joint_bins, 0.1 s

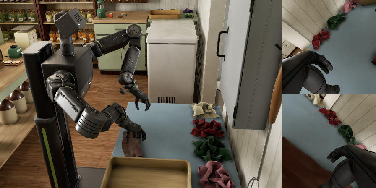R joints 85 51 -120 136 22 -69 97, 398 -135 811, 0 0 -100, 99 16 0, 68, tips 13 -1 105, 20 79 105, 6 80 105, -8 34 55, -18 33 50. L joints 112 30 -139 137 33 -62 119, 406 96 852, 0 -1 -100, -99 15 0, 35, tips 13 -15 104, 20 -63 105, 6 -63 106, -8 -34 55, -18 -33 50. Torso joints 676. Base. Camera 596 -1253 1675, -13 87 -47, 99 13 -3

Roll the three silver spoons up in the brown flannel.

126 128 127 126 126 130 128 164 128 127 128 128 128 128 128 128 128 128 128 128 128 128 128 128 128 128 128 128 128 128 110 128 128 128 128 128 128 128 128 128 128 128 128 128 128 128 128 128 128 128
